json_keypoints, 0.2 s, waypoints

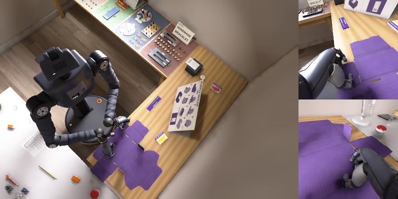R 492 -65 0, 34 34 -88, 71 -70 0, 26, tips 17 18 106, 16 75 107, 6 43 74, -10 40 66, -21 39 60. L 416 133 -1, 43 -1 -90, 12 -99 7, 26, tips 17 -18 107, 16 -75 108, 6 -43 74, -10 -40 66, -22 -40 60. Base. Camera 702 -129 1683, -18 32 -93, 71 70 10
{"right": {"points": [451.8, -105.9, 105.1, 476.1, -48.6, -0.1, 508.8, -80.7, 0.0], "thumb": [16.9, 18.4, 106.5], "index": [16.3, 75.0, 107.2], "middle": [6.1, 43.3, 74.2], "ring": [-9.6, 40.0, 65.8], "little": [-21.0, 38.8, 59.9]}, "left": {"points": [365.0, 134.5, 107.4, 419.1, 110.6, 0.6, 413.3, 156.1, -2.7], "thumb": [16.7, -18.5, 106.5], "index": [16.4, -75.5, 107.6], "middle": [6.1, -43.5, 73.9], "ring": [-9.6, -40.5, 65.6], "little": [-21.7, -39.5, 59.6]}, "base": [0.0, 0.0, 0.000]}

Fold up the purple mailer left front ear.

{"right": {"points": [451.6, -105.3, 94.4, 473.7, -47.6, -11.4, 509.3, -82.8, -11.3], "thumb": [12.9, 15.3, 107.5], "index": [14.5, 77.1, 108.8], "middle": [6.1, 43.4, 74.7], "ring": [-9.6, 39.5, 65.4], "little": [-20.8, 38.7, 59.9]}, "left": {"points": [366.5, 126.6, 102.4, 420.7, 102.6, -4.5, 414.9, 148.2, -7.7], "thumb": [16.6, -18.3, 106.5], "index": [16.5, -75.5, 107.5], "middle": [6.1, -43.5, 74.0], "ring": [-9.7, -41.3, 64.9], "little": [-21.4, -39.3, 58.8]}}
